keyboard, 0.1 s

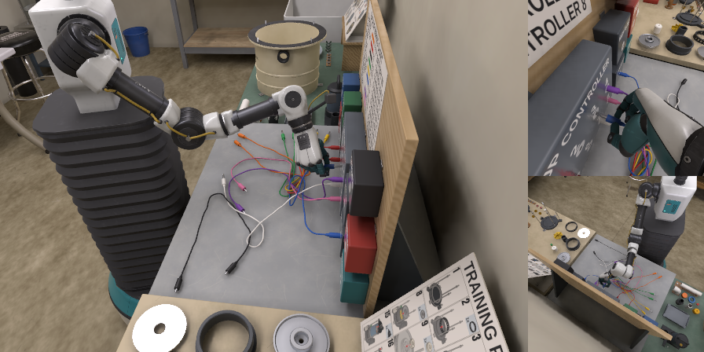R 148 663 812, 51 85 15, -15 26 -95, 2, tips 17 33 106, 18 56 109, 6 45 63, -10 43 55, -22 42 51. Base. Camera 1583, -3 64 77, 100 5 0

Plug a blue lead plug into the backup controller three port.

> x2
